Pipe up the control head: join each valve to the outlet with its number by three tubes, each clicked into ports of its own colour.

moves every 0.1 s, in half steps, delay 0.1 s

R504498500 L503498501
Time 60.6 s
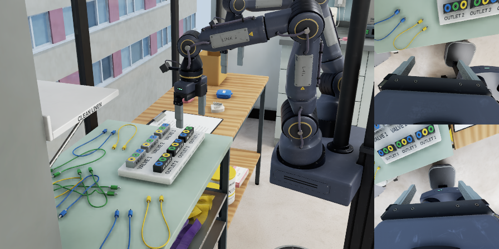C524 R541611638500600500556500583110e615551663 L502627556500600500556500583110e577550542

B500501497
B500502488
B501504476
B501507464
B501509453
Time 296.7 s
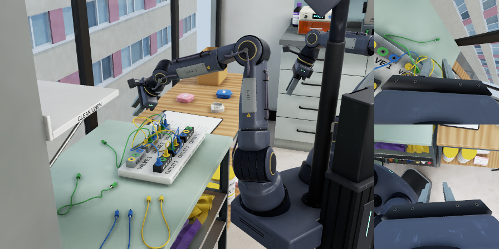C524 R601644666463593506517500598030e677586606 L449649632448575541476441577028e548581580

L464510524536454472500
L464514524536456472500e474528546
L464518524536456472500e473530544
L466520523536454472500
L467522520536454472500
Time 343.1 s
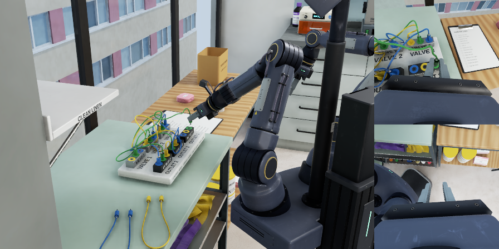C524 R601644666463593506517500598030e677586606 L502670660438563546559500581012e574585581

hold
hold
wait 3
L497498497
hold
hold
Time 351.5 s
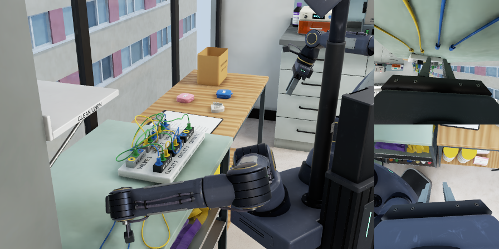C524 R600644666463593507517500598030e677586606 L456682529494554584400500493028e534630469

hold
hold
L502522506500502500500
L501542508499506498500e484530494
L499548507
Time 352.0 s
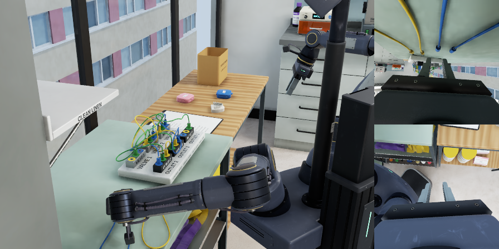C524 R601644666463593507517500598030e677586606 L456685530495554584400500494028e534631469

L500540504
L501524502
hold
hold
L500500500498500501472
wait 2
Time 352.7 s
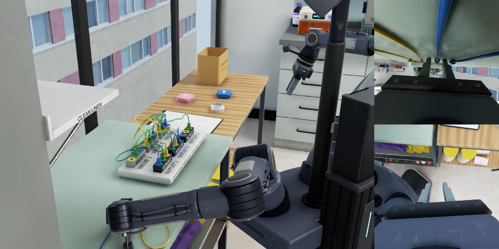C524 R600644666463593507517500598030e677586606 L456692531496554584400500495028e531637468

L500500500500500500500
L503500501
hold
hold
hold
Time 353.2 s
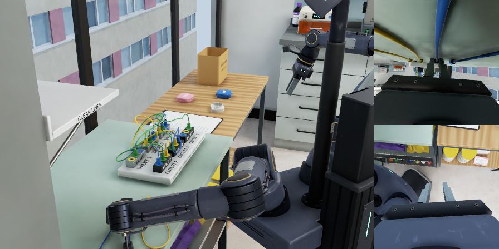C524 R600644666463593507517500598030e677586606 L456692531496554584400500495011e531637468

L505476511497502503500
L508452520494506507500
L511432532484516520500
L510422539474526532500
L507424547470530538500e505434528
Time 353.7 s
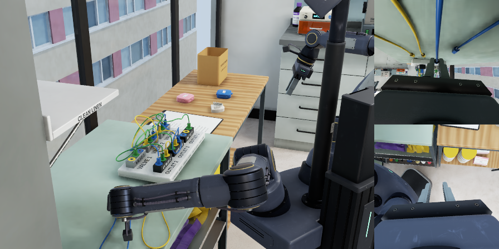C524 R600644665463593507517500598030e677586606 L457683535497559581400493501011e533629470

L502432551471530540500
L498438553470532543500
L496444554470532543500
L495448556468534544500
L495456554468532542500e493456535
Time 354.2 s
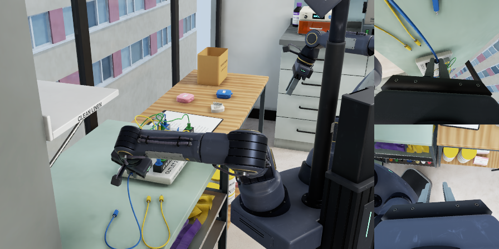C524 R600644666463593507517500598030e677586606 L457665548491578562415461537011e533611479

L493460555468532542500
L490460558468534544500
L491464560470534543500
L492466564470536538500
L493466572472540536500e474468548
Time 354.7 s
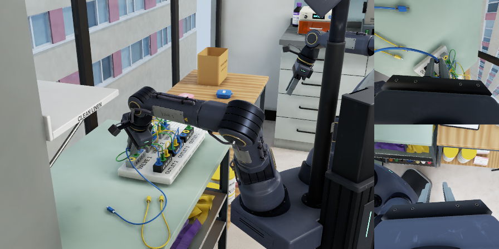C524 R600644666463593507517500598030e677586606 L455654564473587541452451572011e531599490

L493470581472542531500e469468554
L495478587473544529500
L495484593474544526500
L499492596473544524500
L501502597473544524500
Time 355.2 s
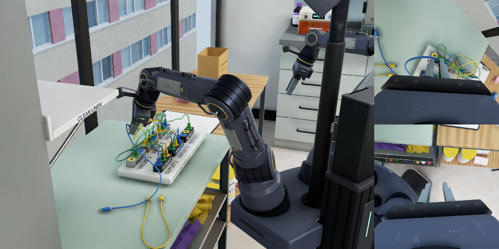C524 R600644666463593507517500598030e677586606 L453647586462587531499466594011e524588508

L504526594476544525500
L509548585477542523500
L512574556478538520500
L513592527482532518500
L511582506489520511500
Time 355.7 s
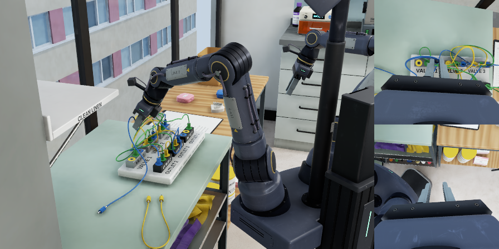C524 R601644666463593506517500598030e677586606 L454657609455585526541494591011e529577540

L509558496
L507532495500502500500
L505512496
hold
L501502497
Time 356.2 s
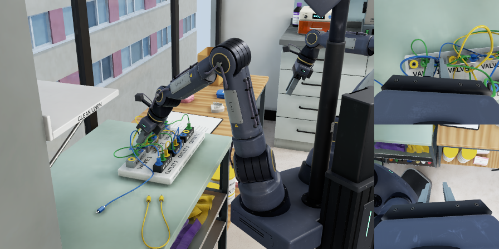C524 R601644666463593506517500598030e677586606 L456671610453584527550500587011e530577550

hold
hold
hold
L500488494
L500476489
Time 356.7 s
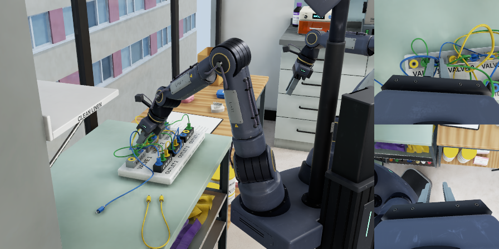C524 R600644666463593506517500598030e677586606 L457671610453584527550500587011e530577550

L505476485
L509484485
L507500491
L504512494500498500500
L503518497
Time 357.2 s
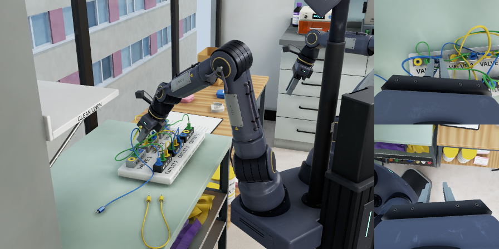C524 R600644666463593506517500598030e677586606 L458667608453584527550500587011e530577543

L501518497
L499514498
hold
hold
hold
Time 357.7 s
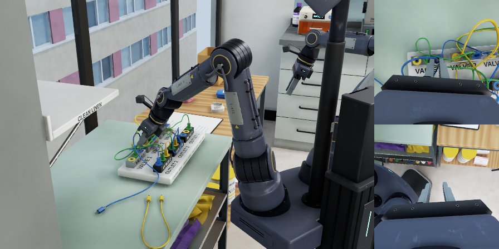C524 R600644666463593506517500598030e677586606 L458671607453584526549500587011e530577546

hold
hold
hold
L499506503
L499512507
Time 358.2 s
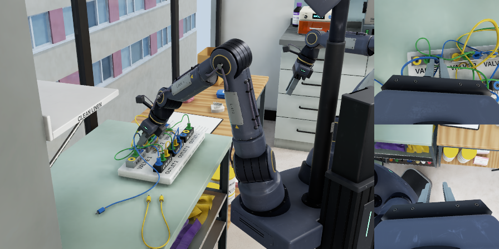C524 R600644666463593506517500598030e677586606 L458671607453584527549500587011e530577546

L496512510
L496508510
L497504508
hold
L500498500
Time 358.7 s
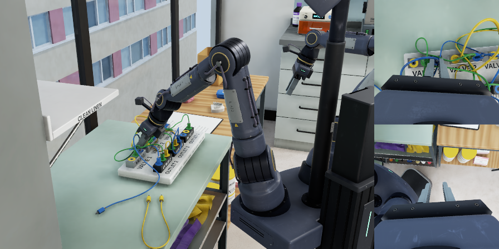C524 R600644666463593506517500598030e677586606 L457674610453584526549500587011e529577552

hold
hold
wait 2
L501500497
L500500496
hold
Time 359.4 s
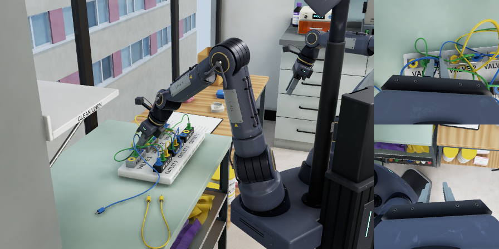C524 R600644666463593506517500598030e677586606 L457674610453584526549500587011e529577552

hold
hold
L499504498
L499510498
L501514497
L503520497499500498500
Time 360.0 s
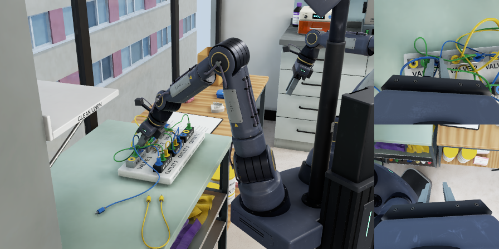C524 R601644666463593506517500598030e677586606 L456674610453584527549500587011e529577552

L503528497498500494500
L502536495495500493500
L504542494494500492500
L504546494
hold
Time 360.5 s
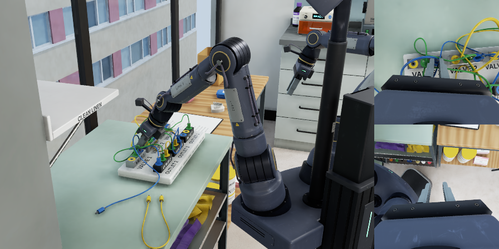C524 R601644666463593507517500598030e677586606 L456674610452583528549500587011e529577553

hold
hold
hold
L504524494495500493500
L505508496496500495500
L505504496498500496500
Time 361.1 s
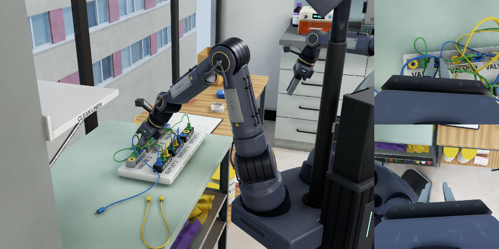C524 R601644666463593506517500598030e677586606 L456675610452583528550500587011e529577553

hold
hold
hold
L502502499
hold
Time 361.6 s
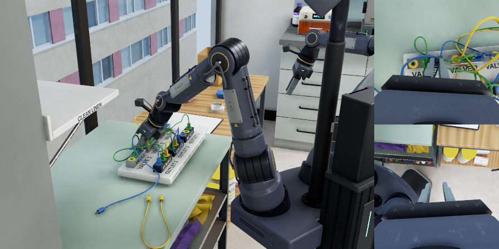C524 R601644666463593506517500598030e677586606 L456675610453584527550500587011e529577552

L502500499
L501502497
L501508497
L503518497499500498500
L503524497497500497500
L502532495496498495500
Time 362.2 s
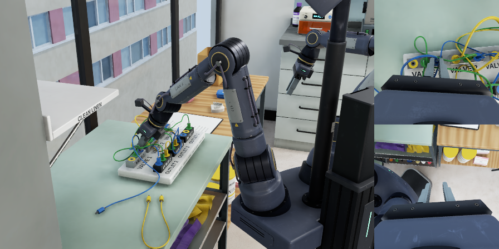C524 R601644666463593506517500598030e677586606 L456675610452584528550500587011e529577552

hold
L502532495495500493500
hold
hold
L502524495498500494500
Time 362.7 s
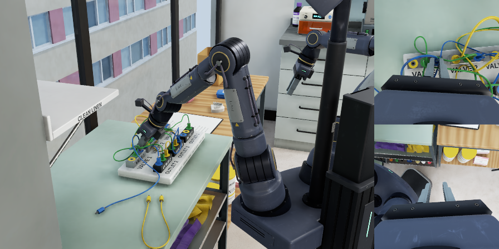C524 R601644666463593506517500598030e677586606 L456675610452584527550500587011e529577553

L501516497498500496500
L501510497
L501506497497498499500
L501504497
hold
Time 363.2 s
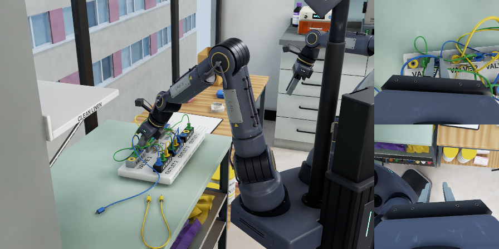C524 R601644666463593506517500598030e677586606 L456675610452584527549500587011e529577552

hold
L501498497506500510500
L503494497510500520500
L503492501508500514500
L498496505
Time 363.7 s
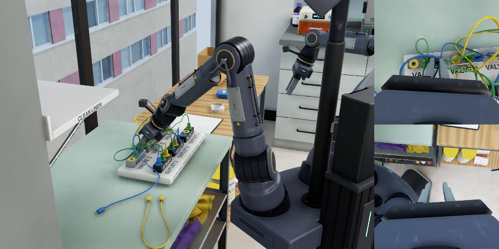C524 R600644666463593506517500598030e677586606 L457674609446578530549500587011e533576554

L495502504
L498506501
L502508499
L501510497
L501510497499500498500
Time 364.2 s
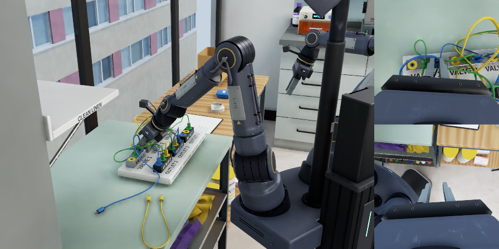C524 R601644666463593506517500598030e677586606 L456675610445578531549500587011e534576557

L501510497
L501510497
L501510497499500498500
hold
hold
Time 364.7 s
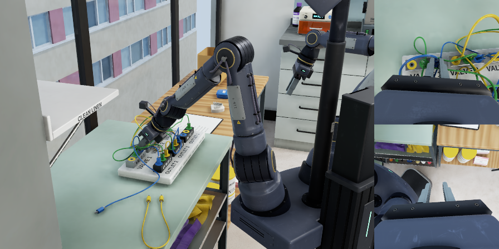C524 R601644666463593506517500598030e677586606 L456676610445578531549500587011e533577558

hold
hold
hold
hold
hold
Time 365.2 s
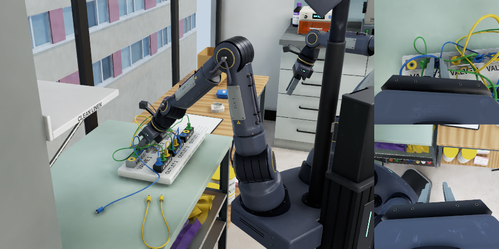C524 R601644666463593506517500598030e677586606 L456676610445578531549500587011e533577558

L503512497
L502516495498500496500
L500516496
hold
hold
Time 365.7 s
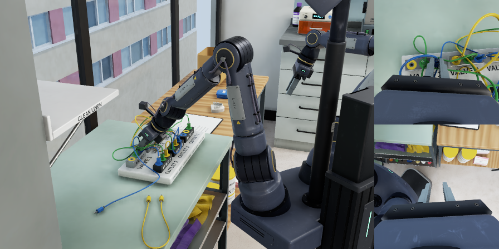C524 R601644666463593506517500598030e677586606 L456677610446578531549500587011e532577558

L501510497
L501506497
L501504497
L501504497500500500500
hold
hold
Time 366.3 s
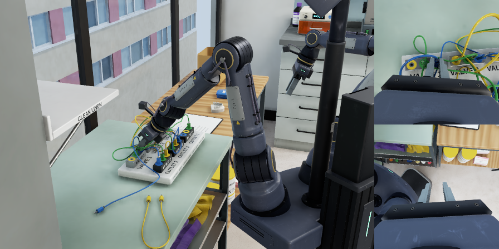C524 R601644666463593506517500598030e677586606 L456677610446578531549500587011e532577558

L501502497
L501500497
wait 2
L501502497
L501504497
L501506497
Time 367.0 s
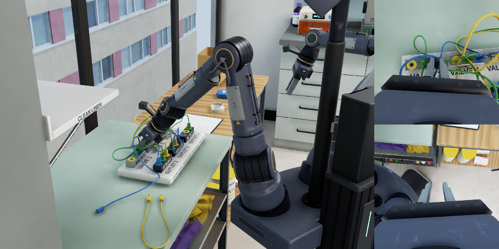C524 R601644666463593506517500598030e677586606 L456677610446578531549500587011e532577558

L501508497
hold
hold
L501504497
L501500497499502498510
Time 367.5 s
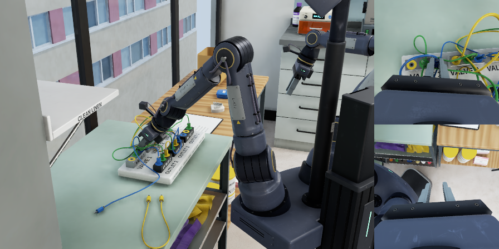C524 R601644666463593506517500598030e677586606 L456677610445578531549500587011e533577558

L501500497499502498507
hold
hold
hold
hold
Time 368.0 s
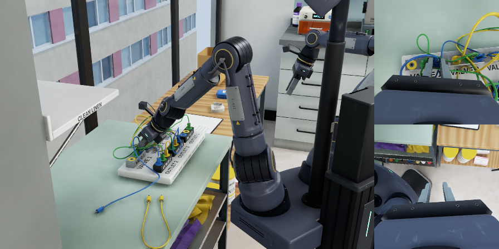C524 R601644666463593506517500598030e677586606 L456677610446578531550500587018e532577557

L500496500
L494478502
L491462504501500502500
L493470503
hold
